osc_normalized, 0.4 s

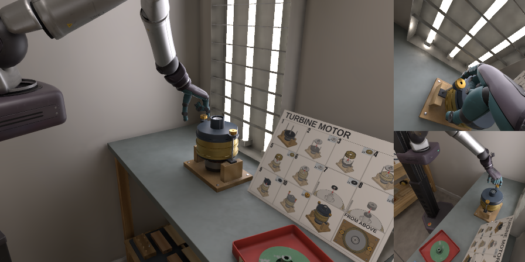R 648 -68 207, 0 0 -100, 90 -43 0, 51, tips 15 3 124, 15 95 125, 6 44 74, -10 40 66, -21 39 59. Base. Camera -192 -754 572, 72 59 -37, 63 -78 -1

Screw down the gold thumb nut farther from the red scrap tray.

[-0.126, -0.006, 0.003, 0.000, 0.000, 0.000, 0.02, 0.000, 0.000, 0.000, -0.003, -0.029, -0.001, 0.000, 0.000, 0.000, 0.000, 0.000, 0.000, 0.000, 0.000, 0.000, 0.000, 0.000, 0.000]
